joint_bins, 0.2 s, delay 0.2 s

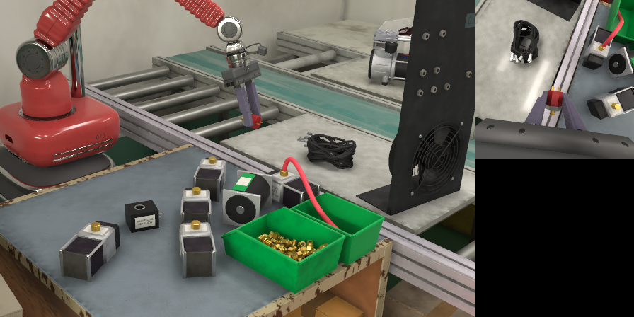R joints -36 30 94 -12 38 32, 582 371 137, 32 8 -94, 22 -97 0, 36. Camera 1886 -933 838, -66 63 -41, 68 73 3

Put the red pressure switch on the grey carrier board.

120 144 114 130 126 124 0
